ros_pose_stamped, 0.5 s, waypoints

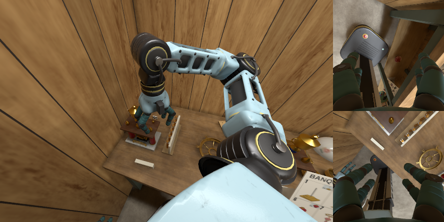R 318 -190 1155, 1 1 -100, -26 -97 -1, 60, tips 18 -38 131, 19 38 131, -19 38 131, -19 -38 131. L 239 171 787, 11 -38 -92, 67 -65 35, 112, tips 19 66 131, 19 -66 131, -19 -66 131, -19 66 131. Base. Head -42 45. Camera 112 -55 1454, 53 -47 -71, -67 -74 0
right_pose: {position: {x: 0.3176, y: -0.1901, z: 1.1548}, orientation: {x: -0.991, y: 0.130, z: -0.005, w: 0.007}}
right_gripper: {position: 0.0596}
right_thumb: {thumb_x: 0.0184, thumb_y: -0.0381, thumb_z: 0.1313}
right_index: {index_x: 0.0186, index_y: 0.0377, index_z: 0.1312}
right_middle: {middle_x: -0.0186, middle_y: 0.0377, middle_z: 0.1312}
right_ring: {ring_x: -0.0186, ring_y: -0.0377, ring_z: 0.1310}
left_pose: {position: {x: 0.2393, y: 0.1709, z: 0.7871}, orientation: {x: 0.909, y: 0.366, z: -0.020, w: 0.198}}
left_gripper: {position: 0.1117}
left_thumb: {thumb_x: 0.0186, thumb_y: 0.0661, thumb_z: 0.1311}
left_index: {index_x: 0.0186, index_y: -0.0661, index_z: 0.1310}
left_middle: {middle_x: -0.0186, middle_y: -0.0661, middle_z: 0.1310}
left_ring: {ring_x: -0.0186, ring_y: 0.0661, ring_z: 0.1310}
base: {forward: 0.0000, left: 0.0000, turn_left: 0.000}
head: {pan: -0.731, tilt: 0.784}

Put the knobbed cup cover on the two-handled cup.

right_pose: {position: {x: 0.2790, y: -0.2578, z: 1.1538}, orientation: {x: -0.991, y: 0.130, z: -0.001, w: 0.002}}
right_gripper: {position: 0.0602}
right_thumb: {thumb_x: 0.0184, thumb_y: -0.0390, thumb_z: 0.1311}
right_index: {index_x: 0.0186, index_y: 0.0380, index_z: 0.1312}
right_middle: {middle_x: -0.0186, middle_y: 0.0380, middle_z: 0.1312}
right_ring: {ring_x: -0.0186, ring_y: -0.0375, ring_z: 0.1311}
left_pose: {position: {x: 0.2391, y: 0.1706, z: 0.7872}, orientation: {x: 0.909, y: 0.366, z: -0.020, w: 0.198}}
base: {forward: -0.0001, left: 0.0000, turn_left: 0.000}
